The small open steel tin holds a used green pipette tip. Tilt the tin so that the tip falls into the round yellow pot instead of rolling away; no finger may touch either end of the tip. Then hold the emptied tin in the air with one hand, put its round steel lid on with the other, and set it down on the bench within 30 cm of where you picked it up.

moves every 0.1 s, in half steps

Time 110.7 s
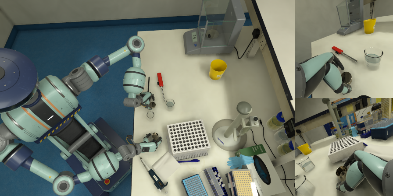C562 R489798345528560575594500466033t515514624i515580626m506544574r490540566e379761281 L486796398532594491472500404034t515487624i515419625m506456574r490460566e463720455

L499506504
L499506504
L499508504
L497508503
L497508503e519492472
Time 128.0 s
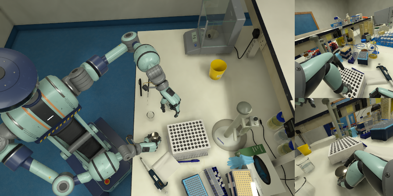C562 R490797345528560575594500465018t516524624i517570625m506545562r490543556e380758280 L510738356493593465414512550032t515486624i515420625m506456574r490460566e458719460

R493508504
R492508506
R493498504
hold
hold
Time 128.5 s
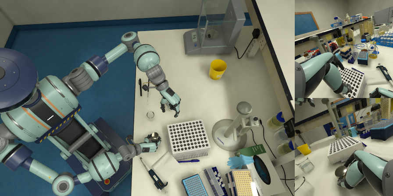C562 R490797345528560575594500465018t516524624i517570625m506545562r490543556e380759280 L510738356493593465414512550032t515486624i515420625m506456574r490460566e458719460

hold
hold
hold
Rt503525492i502474491
Rt501512497i500487497
Rt499500500i501500500
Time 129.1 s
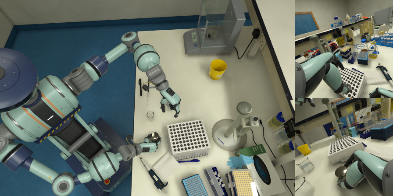C562 R490797345528560575594500465019t516523624i516570625m506545562r490543556e380759280 L510738356493593465414512550032t515486624i515420625m506456574r490460566e458719460

R492500506t499500500i501501500
Rt500499500i501501500
hold
Rt500499500i500501500
Rt500495500i500505500m500500501r500499501
Rt500490500i499510500m500499506r500498505
Rm500500507r500497506
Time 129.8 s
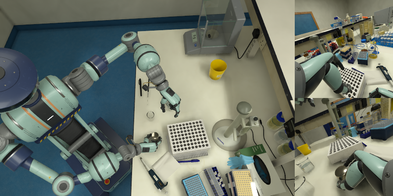C562 R490797345528560575594500465029t516517625i517577626m506544564r490542557e379759280 L510738356493593465414512550032t515486624i515420625m506456574r490460566e458719460

Rt500495500i499505500m500500506r500498507
Rt499499500i499500500m500500506r500499505
Rm500499505r500500504
hold
hold
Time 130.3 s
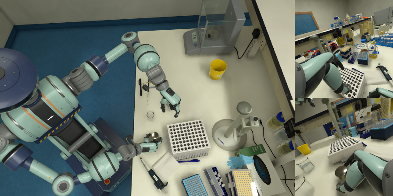C562 R490797345528560575594500465035t515512625i515581625m506543574r490540566e379759280 L510738356493593465414512550032t515486624i515420625m506456574r490460566e458719460

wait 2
R493494504
R493488502
R490476497
R490466493
R489454488
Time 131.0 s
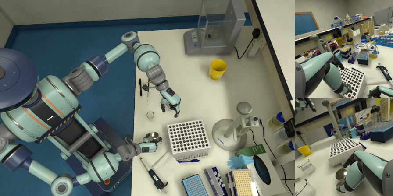C562 R489793344528560575594500465035t515512625i515581625m506543574r490540566e379757278 L510738356493593465414512550032t515486624i515420625m506456574r490460566e458719460

R488444484
R485430481
R484418476
R484414476
R484414476
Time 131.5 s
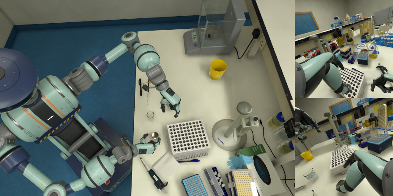C562 R487774337528560575594500465035t515512625i515581625m506543574r490540566e378746268 L510738356493593465414512550032t515486624i515420625m506456574r490460566e458719460

R487428481
R489448488
R493472496500500500500
hold
hold
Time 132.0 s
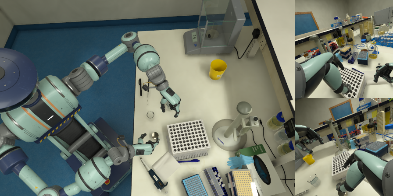C562 R485762333528560575594500465035t515512625i515581625m506543574r490540566e377738264 L510738356493593465414512550032t515486624i515420625m506456574r490460566e458719460

hold
R494500505
hold
R494500505
hold
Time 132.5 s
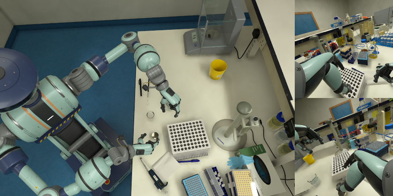C562 R485762333528560575594500465035t515512625i515581625m506543574r490540566e377738264 L510738356493593465414512550032t515486624i515420625m506456574r490460566e458719460

R494500505
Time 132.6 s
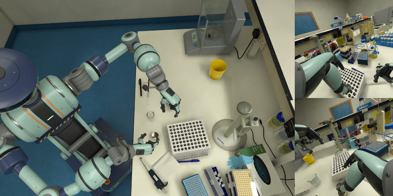C562 R485762333528560575594500465035t515512625i515581625m506543574r490540566e377738264 L510738356493593465414512550032t515486624i515420625m506456574r490460566e458719460

hold
hold
R494500505
done
